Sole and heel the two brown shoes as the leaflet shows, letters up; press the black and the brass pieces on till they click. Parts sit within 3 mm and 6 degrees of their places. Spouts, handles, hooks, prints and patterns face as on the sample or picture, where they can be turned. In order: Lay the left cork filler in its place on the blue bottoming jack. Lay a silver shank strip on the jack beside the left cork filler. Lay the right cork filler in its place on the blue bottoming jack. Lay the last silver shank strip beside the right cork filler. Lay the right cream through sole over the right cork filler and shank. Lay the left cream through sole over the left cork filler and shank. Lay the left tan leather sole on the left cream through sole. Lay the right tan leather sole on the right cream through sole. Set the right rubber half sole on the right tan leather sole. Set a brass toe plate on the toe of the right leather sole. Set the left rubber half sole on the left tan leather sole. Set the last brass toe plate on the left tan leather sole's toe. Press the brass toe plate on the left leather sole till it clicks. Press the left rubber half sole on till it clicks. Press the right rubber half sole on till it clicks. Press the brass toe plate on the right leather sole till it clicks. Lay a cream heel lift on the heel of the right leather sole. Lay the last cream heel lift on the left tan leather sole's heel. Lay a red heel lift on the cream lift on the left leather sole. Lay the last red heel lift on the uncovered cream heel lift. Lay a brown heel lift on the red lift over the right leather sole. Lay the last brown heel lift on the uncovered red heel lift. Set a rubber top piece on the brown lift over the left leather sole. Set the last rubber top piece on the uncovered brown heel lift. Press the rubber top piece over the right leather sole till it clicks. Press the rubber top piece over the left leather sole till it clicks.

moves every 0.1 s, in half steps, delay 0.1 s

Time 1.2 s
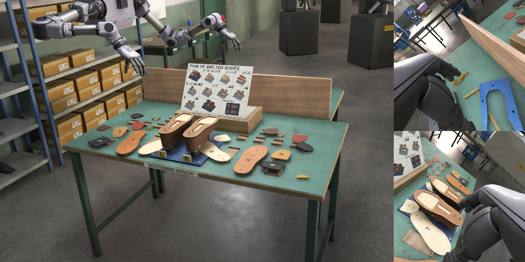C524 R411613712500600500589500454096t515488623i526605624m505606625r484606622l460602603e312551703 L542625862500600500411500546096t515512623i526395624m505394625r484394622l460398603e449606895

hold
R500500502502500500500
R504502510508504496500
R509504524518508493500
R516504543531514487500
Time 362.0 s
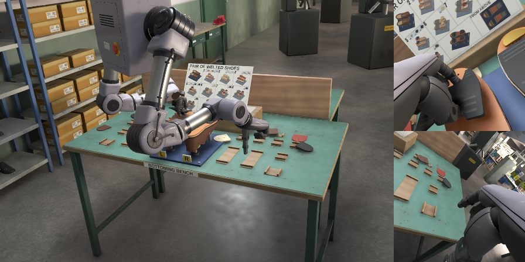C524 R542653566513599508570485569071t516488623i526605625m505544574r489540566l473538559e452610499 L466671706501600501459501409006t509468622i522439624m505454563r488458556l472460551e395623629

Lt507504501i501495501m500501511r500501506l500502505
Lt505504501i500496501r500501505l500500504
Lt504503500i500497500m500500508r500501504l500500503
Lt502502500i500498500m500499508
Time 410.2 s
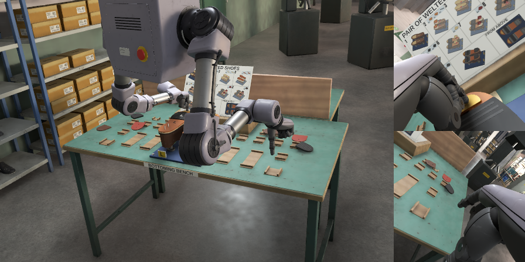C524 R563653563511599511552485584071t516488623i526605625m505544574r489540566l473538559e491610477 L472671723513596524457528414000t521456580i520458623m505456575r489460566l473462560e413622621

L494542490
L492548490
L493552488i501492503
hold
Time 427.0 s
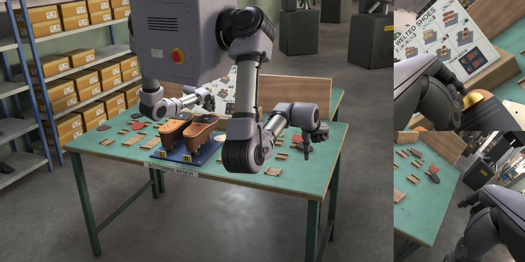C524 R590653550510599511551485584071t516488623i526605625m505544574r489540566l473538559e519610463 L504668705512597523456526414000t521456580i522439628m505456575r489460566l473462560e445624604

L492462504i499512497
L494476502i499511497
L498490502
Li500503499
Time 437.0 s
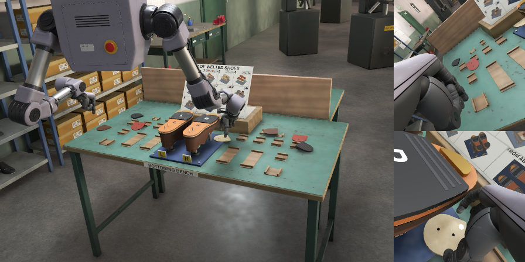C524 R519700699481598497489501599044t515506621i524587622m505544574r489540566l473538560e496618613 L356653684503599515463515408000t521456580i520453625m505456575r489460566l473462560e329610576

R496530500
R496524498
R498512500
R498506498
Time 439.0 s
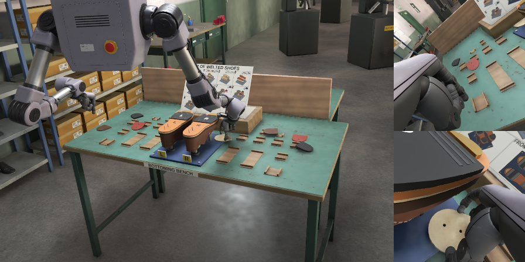C524 R520704698481598497489501599041t515509618i524586619m505544566r488541558l473538553e496618615 L356653684503599515463515408000t521456580i520453625m505456575r489460566l473462560e329610576

R533498483m500501498r500501499
R537500482
R533492483t502512498m500501499r500502499l500501499
R523480489
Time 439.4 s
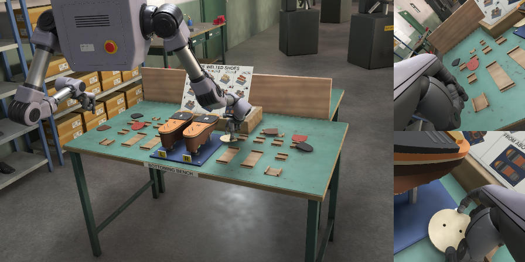C524 R527703694481598497489501599041t515509619i524586619m505545563r488542556l473539552e501617614 L357653684503599515463515408000t521456580i520453625m505456575r489460566l473462560e329610576

R510474494
R502472498
R500478498
hold
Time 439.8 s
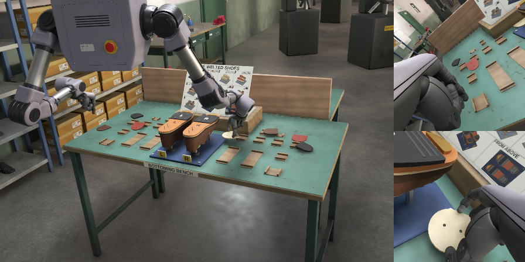C524 R529697693481598497489501599042t515509619i524586619m505545563r488543556l472540551e504617608 L357653684503599515463515408000t521456580i520453625m505456575r489460566l473462560e329610576

R500498500
hold
hold
R500482500
R500464496498500498500
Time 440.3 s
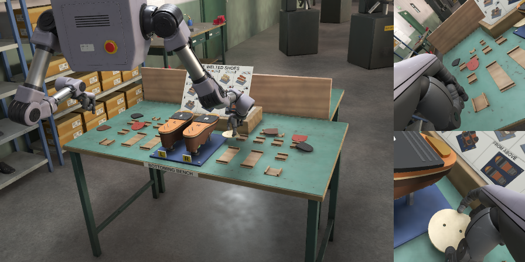C524 R529697693481598497489501599042t515509619i524586619m505545563r488543556l472540551e504617607 L356653684503599515463515408000t521456580i520453625m505456575r489460566l473462560e329610576

R497454472494500490500
R492450444489502481500
R484450419485504473500
R474446409485504471500
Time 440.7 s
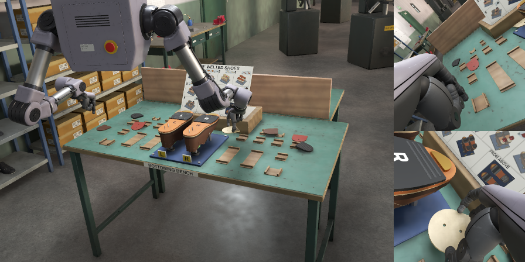C524 R529688687488599493490506599042t515509619i524586619m505545563r488543556l472540551e504618597 L357653684503599515463515408000t521456580i520453625m505456575r489460566l473462560e329610576

R462442408487502473500
R452440414489496477500
R439438427489488487500
R427436437488480497500
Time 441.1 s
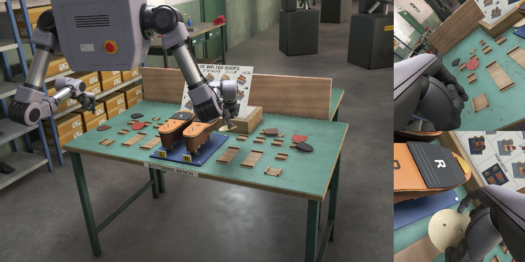C524 R522675668508598484493516598042t515509619i524586619m505545563r488543556l472540551e498618575 L357653684503599515463515408000t521456580i520453625m505456575r489460566l473462560e329610576

R418442454488466509500
R407448468489456520500
R407460480491448526500
R412476490495444528500
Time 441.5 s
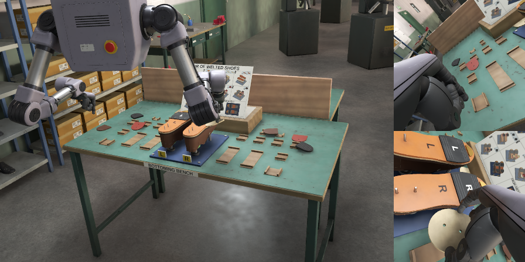C524 R505662657508597479470523593042t515509619i524586619m505545563r488543556l472540551e494617567 L357653684503599515463515408000t521456580i520453625m505456575r489460566l473462560e329610576

R418484498499442530500
R426492501503444530500
R438504501505450526500
R450514504505456522500
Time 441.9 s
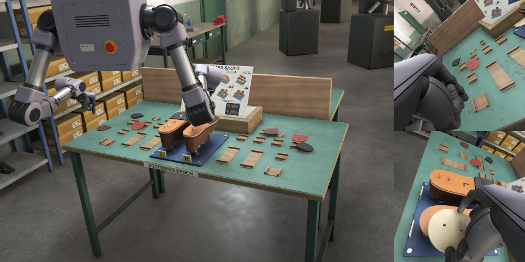C524 R487659656498598479432514572042t515509619i524586619m505545563r488543556l472540551e492620572 L356653684503599515463515408000t521456580i520453625m505456575r489460566l473462560e329610576

R468528503503472514500
R488536501502488506500
R496526500
hold
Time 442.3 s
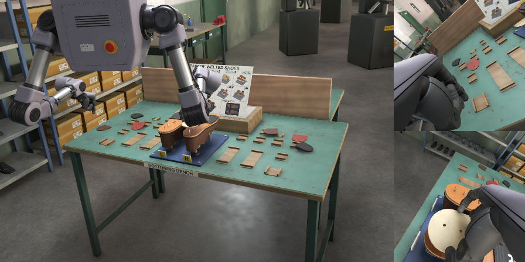C524 R479664656492598481417504556042t515509619i524586619m505545563r488543556l472540551e487622576 L356653684503599515463515408000t521456580i520453625m505456575r489460566l473462560e329610576

hold
Rt503512498l500501500
R502502500
R502506500
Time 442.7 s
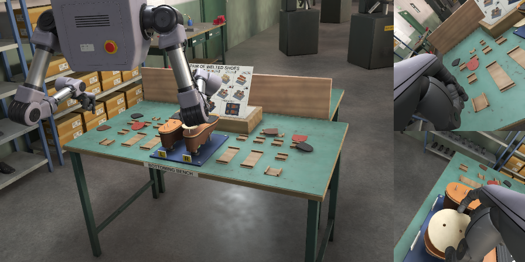C524 R479665656492598481417504556042t515509619i524586619m505545563r488543556l472540551e486622577 L357653684503599515463515408000t521456580i520453625m505456575r489460566l473462560e329610576

R502512500500500502500
R502514500
R502510500
R502504500
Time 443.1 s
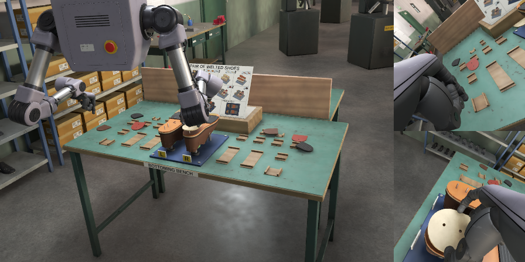C524 R480667656491598481417504556042t516509619i524586619m505545563r488543556l472541551e487622577 L356653684503599515463515408000t521456580i520453625m505456575r489460566l473462560e329610576

hold
hold
R500502500
R500502502
R498500502
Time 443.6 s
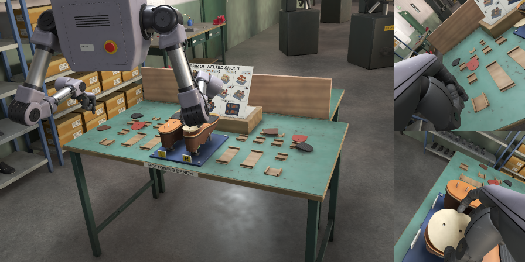C524 R480668656491598481417503556042t516509619i524586619m505545563r488543556l472541551e487622577 L357653684503599515463515408000t521456580i520453625m505456575r489460566l473462560e329610576

Rt500512497
R496502500
R498502498
R500500496
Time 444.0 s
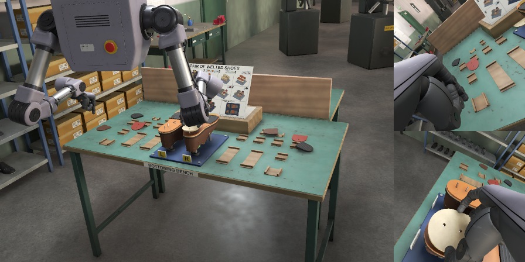C524 R480668657491598481417503556041t516509619i524587619m505545563r488543556l472541551e486622577 L357653684503599515463515408000t521456580i520453625m505456575r489460566l473462560e329610576

hold
R502500498
R502500500
R502502500
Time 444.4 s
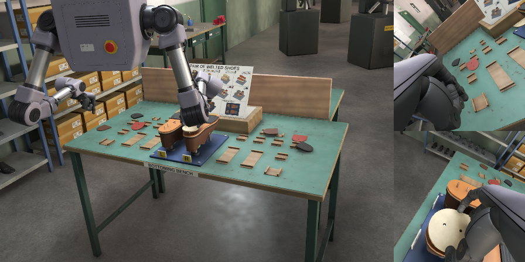C524 R480668656491598481417503556041t515509618i524587619m505545563r488543556l472541551e487622576 L356653684503599515463515408000t521456580i520453625m505456575r489460566l473462560e329610576

hold
R500502502
hold
hold
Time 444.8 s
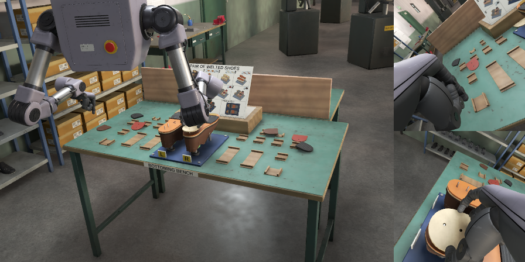C524 R480668656491598481417503556041t515510618i524587619m505545563r488543556l472541551e487622577 L356653684503599515463515408000t521456580i520453625m505456575r489460566l473462560e329610576

R500500500
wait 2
R500504500
R500510500
R500512500
